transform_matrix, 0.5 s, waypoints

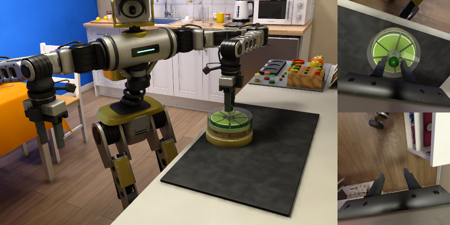R 304 -430 997, 0 0 -100, 89 46 0, 53. L 362 187 955, 0 0 -100, -49 87 0, 40. Base. Camera 1167 -610 1411, -77 51 -39, 57 82 -5
right matrix: -0.464 0.886 -0.001 0.304 0.886 0.464 0.000 -0.430 0.001 -0.001 -1.000 0.997; gripper: 0.053
left matrix: -0.872 -0.489 0.003 0.362 -0.489 0.872 0.000 0.187 -0.003 -0.001 -1.000 0.955; gripper: 0.040
base: 0.000 0.000 0.000

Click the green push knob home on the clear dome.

right matrix: -0.464 0.886 -0.001 0.304 0.886 0.464 0.001 -0.430 0.001 -0.001 -1.000 0.997
left matrix: -0.872 -0.489 0.003 0.334 -0.489 0.872 0.001 0.241 -0.003 -0.001 -1.000 1.015; gripper: 0.055
